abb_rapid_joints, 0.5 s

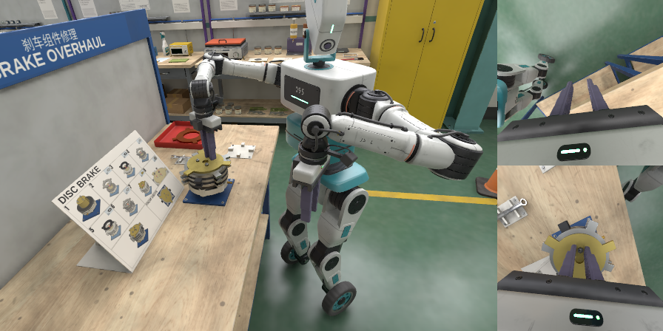R joints 104 30 -99 94 -78 87 -134, 474 -118 158, 0 1 -100, -30 95 1, 20. L joints 93 75 -76 115 98 -104 -19, 380 360 189, 0 0 -100, 86 50 0, 36. Torso joints 397. Base. Camera 767 798 707, -37 -75 -54, -88 47 -6
T_ROB_R: MoveAbsJ [104.3,29.9,-99.2,94.2,-77.5,86.7,-134.3], vmax, fine, tool0;
T_ROB_R: g_MoveTo 20.3;
T_ROB_L: MoveAbsJ [92.7,75.0,-76.5,115.0,97.7,-104.4,-18.8], vmax, fine, tool0;
T_ROB_L: g_MoveTo 35.7;
Set_torso [396.8];
Set_base [0.0,0.0,0.0];

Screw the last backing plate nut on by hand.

T_ROB_R: MoveAbsJ [103.7,29.8,-98.4,93.9,-78.0,87.5,-144.7], vmax, fine, tool0;
T_ROB_R: g_MoveTo 0.3;
T_ROB_L: MoveAbsJ [92.8,75.0,-76.5,115.0,97.7,-104.4,-18.8], vmax, fine, tool0;
